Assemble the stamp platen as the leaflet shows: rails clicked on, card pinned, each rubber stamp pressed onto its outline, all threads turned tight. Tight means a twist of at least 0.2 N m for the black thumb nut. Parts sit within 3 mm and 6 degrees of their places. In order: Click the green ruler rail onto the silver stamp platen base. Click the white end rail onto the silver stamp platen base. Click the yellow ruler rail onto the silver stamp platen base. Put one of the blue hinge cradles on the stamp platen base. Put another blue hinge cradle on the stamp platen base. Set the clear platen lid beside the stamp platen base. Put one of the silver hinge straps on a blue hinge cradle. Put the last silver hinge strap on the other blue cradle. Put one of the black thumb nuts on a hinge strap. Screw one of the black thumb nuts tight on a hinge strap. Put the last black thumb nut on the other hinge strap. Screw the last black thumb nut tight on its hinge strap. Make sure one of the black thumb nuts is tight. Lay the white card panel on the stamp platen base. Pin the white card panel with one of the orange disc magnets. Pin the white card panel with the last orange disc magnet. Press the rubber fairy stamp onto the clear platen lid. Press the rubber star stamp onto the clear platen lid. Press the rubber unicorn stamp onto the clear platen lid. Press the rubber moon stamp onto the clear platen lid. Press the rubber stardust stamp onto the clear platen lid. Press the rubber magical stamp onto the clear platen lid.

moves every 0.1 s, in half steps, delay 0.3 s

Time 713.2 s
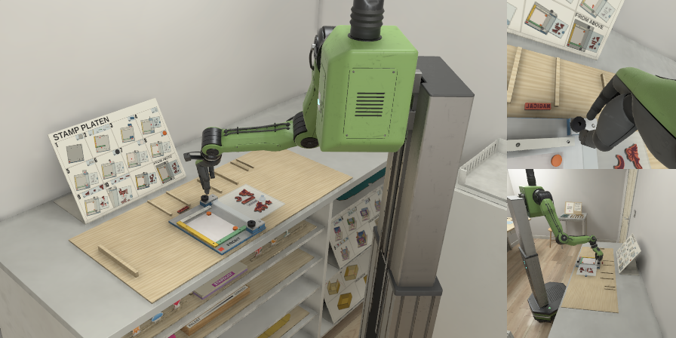C530 R460750655507600494458509590005t516530623i516558624m507543574r490540566e540683626

R466510503510458506500t499493503i498512504m500500501r500500501
R472506504510466506500
R480504503507476504500
R490502503505488503500
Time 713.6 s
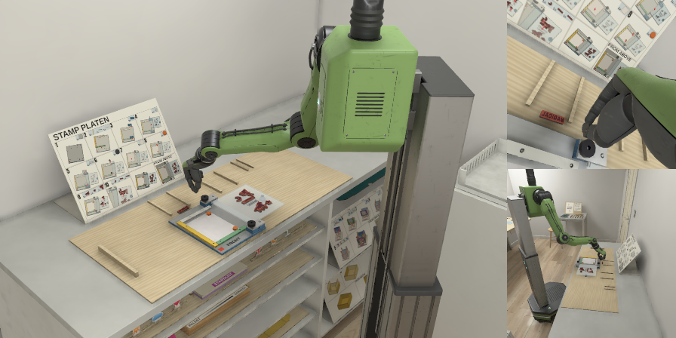C530 R453752656505600502434502575001t515534623i516557624m506543574r490541565e538683626

hold
hold
R500500500500500500500
R500500500
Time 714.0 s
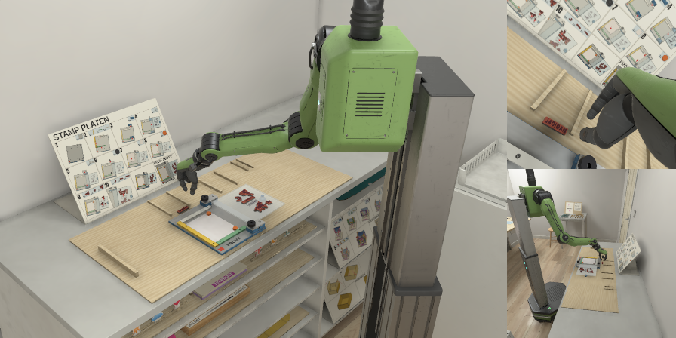C530 R450752657502600506425497566007t515531624i515562626m506543574r490540566e537683625

R499502498
R496512495498500501500
R493522491498498501500
R490526488496498501500
R490526486496498501500
R490526488
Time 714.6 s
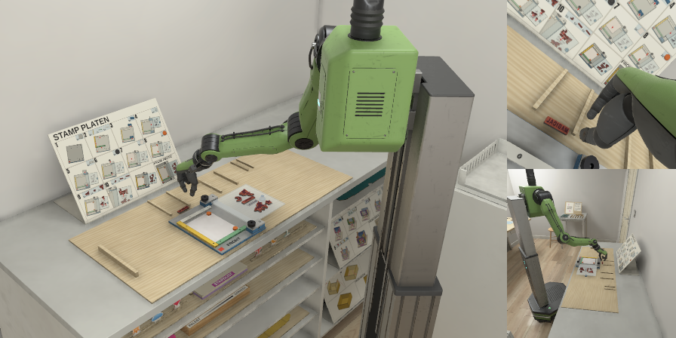C530 R449756655502600505425498566007t515531624i515562626m506543574r490540566e536684624

R493524490498498501500
R496520493498498501500
R499516498
R500512500
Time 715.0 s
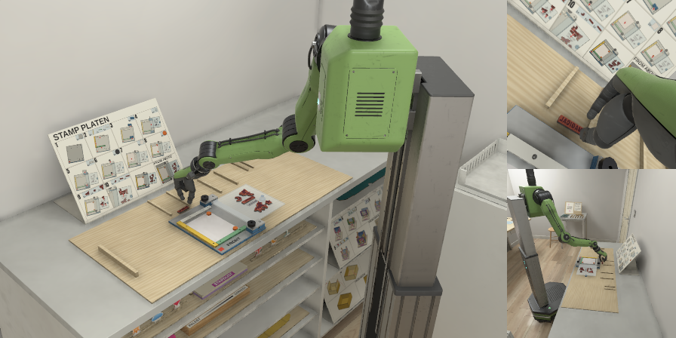C530 R447761653502600503424500565007t515531624i515562626m506543574r490540566e532684621

R500512500498500501500
R500512500
R500510500
hold
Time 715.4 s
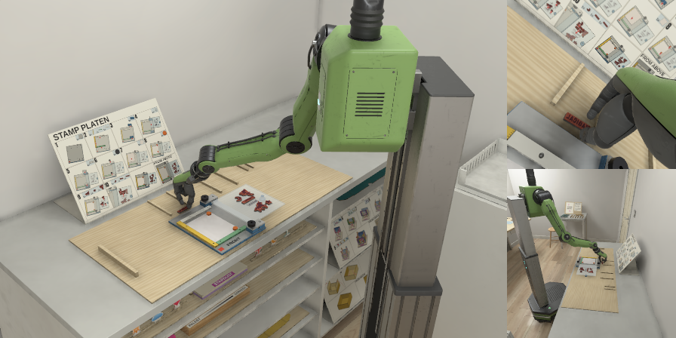C530 R447764653501600502424500564007t515531624i515562626m506543574r490540566e530684620

hold
hold
Rt500505500i501494500
hold
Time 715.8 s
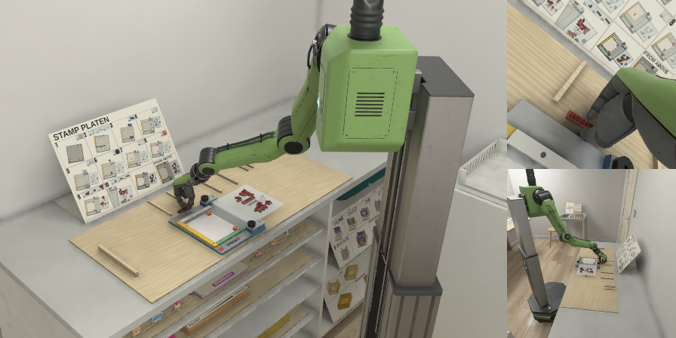C530 R447765653501600501424500564006t515532624i515562626m506543574r490540566e530684619

Rt500505500i501494500
Rt500505500i500495500
Rt500503499i500495498
Rt501507497i501491496m500500497r500500497
Ri501493497
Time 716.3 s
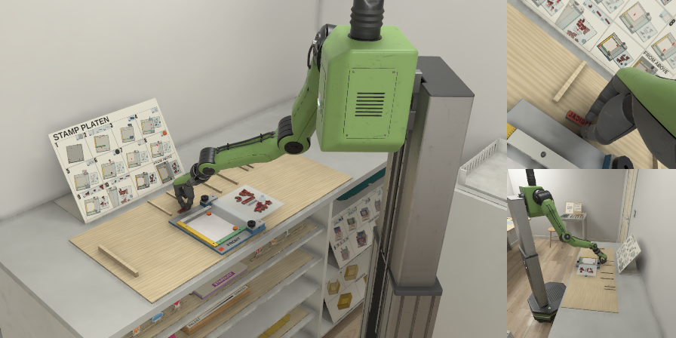C530 R447765653501600501424500564000t515536625i516558626m506543574r490540566e530684619

Rt501508498i501493498m500500497r500500497
Rm500500497r500500497
Rm500500497
Rm500500497r500500497
